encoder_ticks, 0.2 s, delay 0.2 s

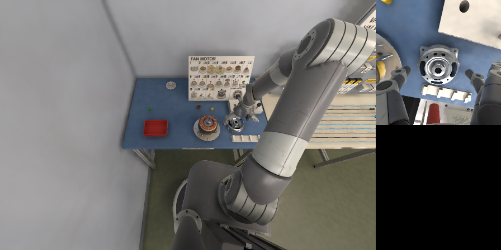R joints 13 41 9 116 -22 28 67, 528 -41 53, -1 0 -100, 40 -92 -1, 134, tips 0 -80 176, 30 122 160, 0 78 178, -30 125 157. Torso joints 873. Base. Camera 3 171 873, 46 10 -88, 21 -98 0
2198,2516,2154,3372,1800,2365,2808,134,0,-80,176,30,122,160,0,78,178,-30,125,157,873,0,0,2048

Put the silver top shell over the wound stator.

2187,2547,2141,3366,1804,2330,2823,134,0,-80,176,30,126,156,0,78,178,-30,126,157,873,0,0,2048
